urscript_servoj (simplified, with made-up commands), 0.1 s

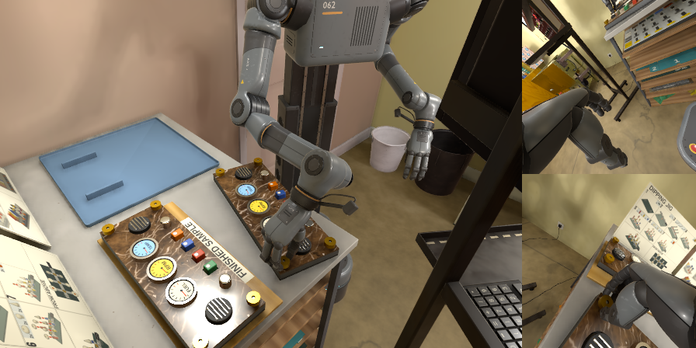R joints 21 21 -23 81 -10 -93 89, 601 -315 928, 0 0 -100, 39 -92 0, 18, tips 15 29 123, 25 65 125, 6 62 123, -14 43 56. L joints -52 17 -9 132 32 -46 -37, 251 251 842, 0 0 -100, -87 50 0, 80, tips 17 2 123, 28 -94 124, 6 -95 125, -17 -96 121. Torso joints 798. Base. Camera 1065 -493 1533, -77 20 -60, 24 97 1
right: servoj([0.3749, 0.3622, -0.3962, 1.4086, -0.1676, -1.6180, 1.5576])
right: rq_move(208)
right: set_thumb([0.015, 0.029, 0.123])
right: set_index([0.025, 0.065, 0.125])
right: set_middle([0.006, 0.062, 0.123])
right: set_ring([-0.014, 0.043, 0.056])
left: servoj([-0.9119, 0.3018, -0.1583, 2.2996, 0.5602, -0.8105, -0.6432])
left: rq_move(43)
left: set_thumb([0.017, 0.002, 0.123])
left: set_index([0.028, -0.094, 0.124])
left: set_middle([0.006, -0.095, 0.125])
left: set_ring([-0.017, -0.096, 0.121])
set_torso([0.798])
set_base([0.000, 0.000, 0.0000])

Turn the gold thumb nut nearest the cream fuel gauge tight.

right: servoj([0.4024, 0.3425, -0.3921, 1.3656, -0.1803, -1.6482, 1.5951])
right: rq_move(248)
right: set_thumb([0.022, 0.053, 0.115])
right: set_index([0.024, 0.052, 0.121])
right: set_middle([0.006, 0.055, 0.120])
right: set_ring([-0.013, 0.042, 0.057])
left: servoj([-0.9101, 0.3011, -0.1591, 2.2991, 0.5584, -0.8122, -0.6417])
left: rq_move(42)
left: set_thumb([0.016, 0.001, 0.123])
left: set_ring([-0.016, -0.095, 0.121])
set_base([0.000, 0.000, -0.0003])
